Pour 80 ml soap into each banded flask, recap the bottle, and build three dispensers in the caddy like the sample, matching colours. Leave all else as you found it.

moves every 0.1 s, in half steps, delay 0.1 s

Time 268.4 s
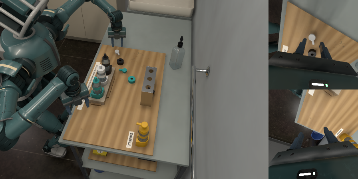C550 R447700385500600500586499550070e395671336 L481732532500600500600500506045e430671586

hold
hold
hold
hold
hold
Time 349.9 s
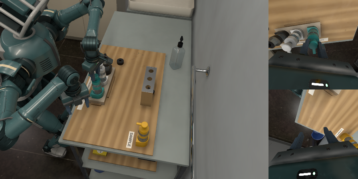C550 R447700385500600500587500550069e395670336 L460705436499600500449500414028e455644510

hold
hold
hold
hold
hold
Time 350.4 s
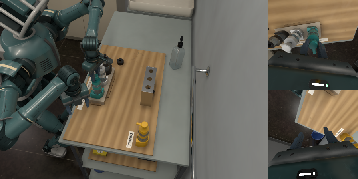C550 R447700385500600500587500550069e395670336 L460705436499600500449500414028e455644510

hold
hold
hold
hold
hold
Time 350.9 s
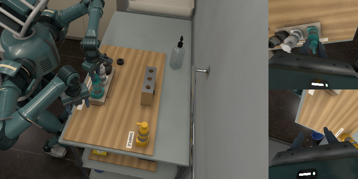C550 R447700385500600500587500550069e395670336 L460705436499600500449500414028e455644510

hold
hold
hold
hold
hold
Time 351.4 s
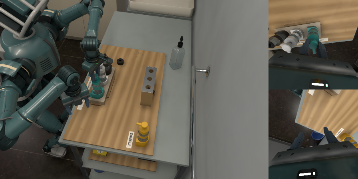C550 R447700385500600500587500550069e395670336 L460705436499600500449500414028e455644510

hold
hold
hold
hold
hold
